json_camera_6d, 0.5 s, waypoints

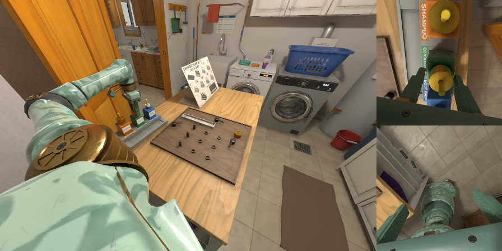R 354 163 162, 0 78 63, 57 52 -64, 110. L -283 -76 673, -1 78 63, -69 -46 56, 47. Base. Head 55 39. Camera 489, 0 -78 -63
{"right": {"position": [0.354, 0.163, 0.162], "rotation": [0.818, -0.364, 0.445, 0.575, 0.516, -0.635], "gripper": 0.110}, "left": {"position": [-0.283, -0.076, 0.673], "rotation": [-0.720, 0.434, -0.542, -0.694, -0.457, 0.556], "gripper": 0.047}, "base": [0.000, 0.000, 0.000], "head": [0.959, 0.683]}

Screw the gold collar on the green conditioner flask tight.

{"right": {"position": [0.354, 0.163, 0.162], "rotation": [0.818, -0.364, 0.445, 0.575, 0.516, -0.635], "gripper": 0.110}, "left": {"position": [-0.283, -0.076, 0.672], "rotation": [0.232, 0.615, -0.753, -0.973, 0.139, -0.186], "gripper": 0.047}, "base": [0.000, 0.000, 0.000], "head": [0.959, 0.683]}
